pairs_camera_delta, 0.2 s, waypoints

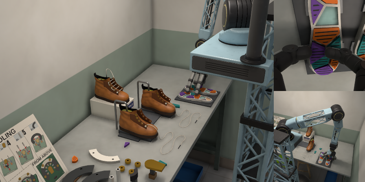R 399 -30 2042, 0 91 42, -56 34 -75, 23, tips 0 -26 158, 30 112 167, 0 20 160, -30 112 167. Camera 945, -3 -89 -45

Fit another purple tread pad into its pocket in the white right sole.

position x=+0 y=+6 z=+3 rotation rx=-0.7 ry=+0.3 rz=-0.1 grip=-15 thumb thumb_x=+0 thumb_y=+2 thumb_z=-1 index index_x=+0 index_y=+0 index_z=+0 middle middle_x=+0 middle_y=-4 middle_z=-2 ring ring_x=+0 ring_y=+0 ring_z=+1
